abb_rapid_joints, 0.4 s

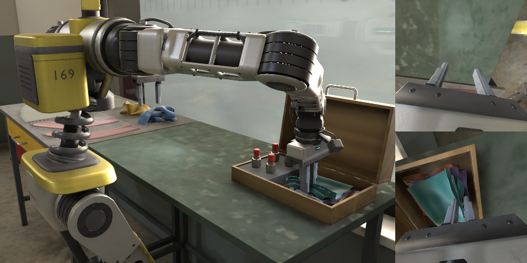R joints 88 74 -114 102 -99 62 -58, 400 -389 813, 7 0 -100, -100 1 -7, 14. L joints 99 69 -103 125 90 -84 -39, 350 269 931, 0 0 -100, -100 8 0, 60. Torso joints 402. Base. Camera -343 -896 1207, 59 76 -28, 78 -62 -1
T_ROB_R: MoveAbsJ [88.1,73.8,-113.7,102.5,-98.8,61.8,-58.2], vmax, fine, tool0;
T_ROB_R: g_MoveTo 13.7;
T_ROB_L: MoveAbsJ [98.6,69.5,-103.1,125.3,89.8,-84.1,-38.9], vmax, fine, tool0;
T_ROB_L: g_MoveTo 59.7;
Set_torso [401.6];
Set_base [0.0,0.0,0.0];

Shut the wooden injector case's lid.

T_ROB_R: MoveAbsJ [90.7,76.3,-111.9,105.8,-97.6,67.4,-58.1], vmax, fine, tool0;
T_ROB_R: g_MoveTo 21.5;
Set_base [-0.1,0.0,0.0];
